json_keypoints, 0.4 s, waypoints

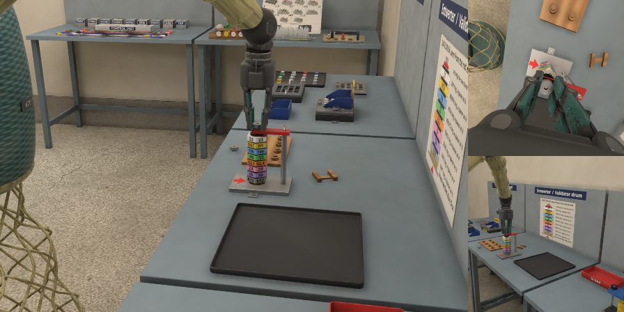R 761 58 180, 0 0 -100, 99 -10 0, 22. Base. Camera 799 -1257 591, -7 93 -36, 100 7 -1
{"arm": {"points": [760.8, 57.9, 300.4, 740.0, 59.9, 180.4, 781.4, 55.8, 180.4]}, "base": [0.0, 0.0, 0.000]}

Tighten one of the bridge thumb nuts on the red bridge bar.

{"arm": {"points": [761.0, 57.7, 299.3, 734.1, 60.1, 179.3, 787.7, 55.1, 179.3]}}
